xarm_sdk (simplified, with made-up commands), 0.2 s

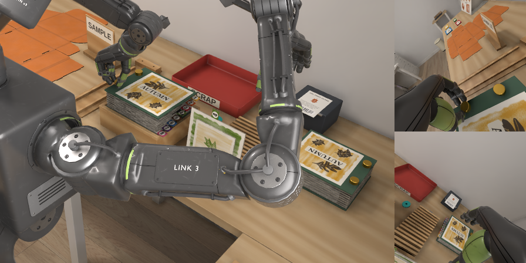R 446 -355 1105, 0 1 -100, 100 -1 0, 96, tips 15 -12 123, 21 106 124, 4 106 125, -13 107 122, -28 104 102. L 419 79 915, -1 0 -100, 7 -100 0, 12, tips 8 -36 122, 24 -63 125, 6 -63 124, -10 -41 60, -21 -39 55. Base. Camera -381 -715 1632, 66 43 -62, 59 -80 7
right.set_servo_cartesian([446.3, -354.9, 1105.4, 179.9, -0.7, 89.4])
right.set_gripper_position(850)
right.move_thumb(15.0, -12.0, 123.1)
right.move_index(21.1, 105.6, 124.2)
right.move_middle(4.0, 106.3, 125.3)
right.move_ring(-12.5, 106.7, 121.6)
right.move_little(-28.1, 104.4, 102.2)
left.set_servo_cartesian([419.3, 78.7, 914.8, -179.7, 0.3, 4.2])
left.set_gripper_position(105)
left.move_thumb(8.1, -35.8, 122.3)
left.move_index(24.0, -62.7, 125.1)
left.move_middle(6.3, -62.7, 124.4)
left.move_ring(-9.8, -40.7, 60.0)
left.move_little(-21.3, -39.2, 54.8)
base.move(0.0, 0.0, 0.0)

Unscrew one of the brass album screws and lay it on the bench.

right.set_servo_cartesian([448.4, -355.9, 1104.2, 179.9, -0.8, 89.4])
left.set_servo_cartesian([423.7, 77.4, 914.2, -180.4, 0.1, -6.4])
left.set_gripper_position(276)
left.move_thumb(17.2, -21.1, 124.6)
left.move_index(24.0, -68.5, 125.6)
left.move_middle(6.3, -66.8, 125.2)
left.move_ring(-9.9, -40.3, 62.0)
left.move_little(-21.4, -39.5, 56.1)
